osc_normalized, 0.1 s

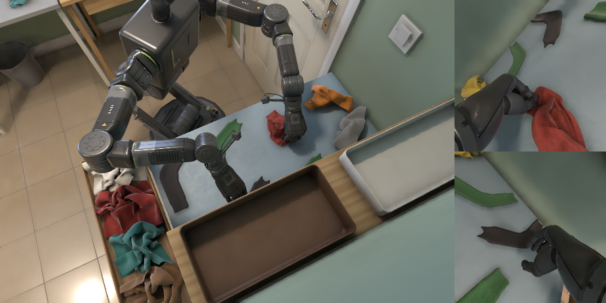R 543 -389 107, 0 0 -100, 94 -35 0, 30, tips 15 24 124, 21 70 125, 4 69 125, -12 70 122, -27 72 109. L 618 -77 19, 0 0 -100, -63 77 0, 0, tips 15 -44 125, 24 -52 126, 4 -51 126, -13 -47 122, -28 -49 110. Base. Camera 668 -619 1043, -21 34 -92, 88 47 -3

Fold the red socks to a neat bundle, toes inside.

[0.000, 0.000, 0.000, 0.000, 0.000, 0.000, 0.37, 0.000, 0.000, 0.000, 0.000, 0.000, 0.000, 0.000, 0.000, 0.000, 0.000, 0.000, 0.000, 0.000, 0.000, 0.000, 0.000, 0.000, 0.025, 0.000, 0.000, 0.000, 1.00, 0.000, 0.000, 0.000, 0.000, 0.000, 0.000, 0.000, 0.000, 0.000, 0.000, 0.000, 0.000, 0.000, 0.000, 0.000, 0.000, 0.000, 0.000]
